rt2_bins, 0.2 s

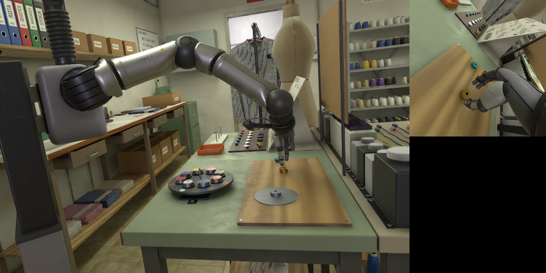R 536 -367 42, 0 0 -100, 80 59 0, 34, tips 13 16 105, 20 62 106, 5 62 105, -8 34 55. Base. Camera -76 -975 304, 49 85 -20, 85 -52 -11

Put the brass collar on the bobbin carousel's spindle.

0 128 129 120 128 128 128 148 128 128 128 128 128 128 128 128 128 128 128 128 128 128 128
